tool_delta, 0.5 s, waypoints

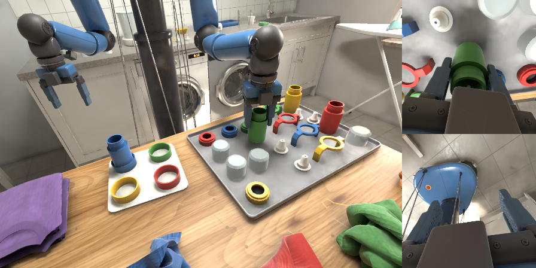R -458 277 610, 0 100 0, -100 0 -7, 94. L 151 336 513, 0 100 0, -100 0 -7, 55. Base. Camera 423, -4 58 81, 100 7 0

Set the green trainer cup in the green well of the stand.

R500500500 L506584441500500500490 B500500500
